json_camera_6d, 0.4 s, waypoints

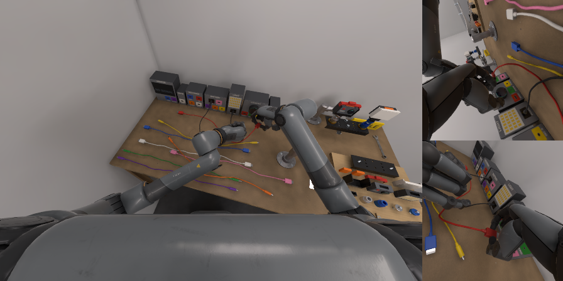R 229 -75 682, -3 50 87, -51 -75 41, 6, tips 16 30 108, 25 59 109, 6 45 64, -14 43 57. L 115 -67 640, 21 -58 79, -97 -21 11, 14, tips 25 -25 124, 26 -75 124, 6 -35 76, -12 -33 68. Base. Head 0 58. Camera 1441, 0 -53 -85
{"right": {"position": [0.229, -0.075, 0.682], "rotation": [-0.857, 0.433, -0.279, -0.514, -0.751, 0.414], "gripper": 0.006, "thumb": [0.016, 0.030, 0.108], "index": [0.025, 0.059, 0.109], "middle": [0.006, 0.045, 0.064], "ring": [-0.014, 0.043, 0.057]}, "left": {"position": [0.115, -0.067, 0.640], "rotation": [-0.107, 0.790, 0.604, -0.971, -0.213, 0.106], "gripper": 0.014, "thumb": [0.025, -0.025, 0.124], "index": [0.026, -0.075, 0.124], "middle": [0.006, -0.035, 0.076], "ring": [-0.012, -0.033, 0.068]}, "base": [0.000, 0.000, 0.000], "head": [-0.001, 1.014]}

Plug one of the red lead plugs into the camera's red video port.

{"right": {"position": [0.171, -0.094, 0.696], "rotation": [-0.558, 0.696, -0.452, -0.828, -0.503, 0.248], "gripper": 0.000, "thumb": [0.019, 0.041, 0.103], "index": [0.024, 0.047, 0.103], "middle": [0.006, 0.045, 0.064], "ring": [-0.013, 0.043, 0.057]}, "left": {"position": [0.129, -0.069, 0.653], "rotation": [-0.092, 0.806, 0.584, -0.970, -0.205, 0.131], "gripper": 0.014, "thumb": [0.026, -0.025, 0.125], "index": [0.026, -0.075, 0.124], "middle": [0.006, -0.035, 0.075], "ring": [-0.013, -0.034, 0.068]}, "base": [0.000, 0.000, 0.000], "head": [-0.001, 1.014]}
